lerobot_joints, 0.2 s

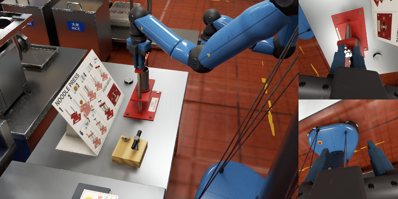R joints 0 -12 122 0 -110 0, 350 -215 946, 0 0 -100, 0 -100 0, 74. L joints -21 32 74 0 -106 99, 586 26 1003, 0 0 -100, 98 -20 0, 16. Torso joints 795. Base. Camera 111 1002 1698, 31 -71 -63, -91 -41 1
{"right_j1.pos": -0.3, "right_j2.pos": -12.2, "right_j3.pos": 122.0, "right_j4.pos": -0.1, "right_j5.pos": -110.0, "right_j6.pos": 0.0, "right_grip.pos": 79, "left_j1.pos": -20.5, "left_j2.pos": 32.4, "left_j3.pos": 74.0, "left_j4.pos": 0.1, "left_j5.pos": -106.4, "left_j6.pos": 98.8, "left_grip.pos": 17, "t1.pos": 794.6, "forward.pos": 0.0, "left.pos": 0.0, "turn_left.pos": 0.0}

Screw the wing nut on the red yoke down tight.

{"right_j1.pos": -0.3, "right_j2.pos": -12.1, "right_j3.pos": 121.9, "right_j4.pos": -0.1, "right_j5.pos": -110.0, "right_j6.pos": 0.0, "right_grip.pos": 79, "left_j1.pos": -20.5, "left_j2.pos": 32.4, "left_j3.pos": 73.9, "left_j4.pos": 0.1, "left_j5.pos": -106.4, "left_j6.pos": 97.8, "left_grip.pos": 36, "t1.pos": 794.6, "forward.pos": 0.0, "left.pos": -0.1, "turn_left.pos": 0.0}
